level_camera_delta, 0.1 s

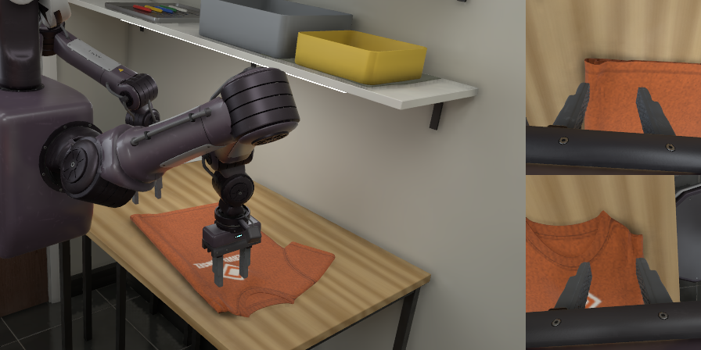R 1 646 1036, 7 100 5, -82 8 -56, 49. L -236 647 1382, 6 100 5, 83 -8 56, 52. Base. Camera 722, 4 37 93, 99 -10 0

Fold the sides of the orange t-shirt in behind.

R506498504499500502503 L506497504499500501501 B500500500
